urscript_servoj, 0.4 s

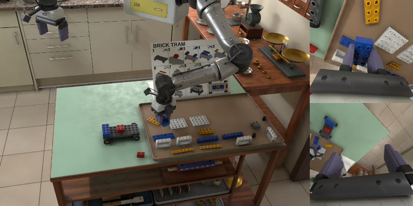R joints 99 28 -88 82 97 -98 54, 593 -139 437, 0 0 -100, 0 -100 0, 94. L joints 50 53 -78 103 62 -76 -66, 455 287 86, 0 0 -100, -89 46 0, 30. Torso joints 468. Base. Camera 1385 711 958, -71 -36 -61, -47 88 4
servoj([1.7344, 0.4904, -1.5352, 1.4288, 1.6977, -1.7031, 0.9497]) # right
rq_move(0) # right
servoj([0.8741, 0.9185, -1.3544, 1.8007, 1.0831, -1.3319, -1.1488]) # left
rq_move(173) # left
set_torso([0.468])
set_base([0.000, 0.000, 0.0000])

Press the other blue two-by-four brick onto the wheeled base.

servoj([1.7337, 0.4915, -1.5351, 1.4305, 1.6977, -1.7022, 0.9503]) # right
servoj([0.9816, 0.6985, -1.4120, 1.6391, 1.1003, -1.3759, -1.3893]) # left
rq_move(255) # left
set_base([0.000, 0.000, 0.0001])
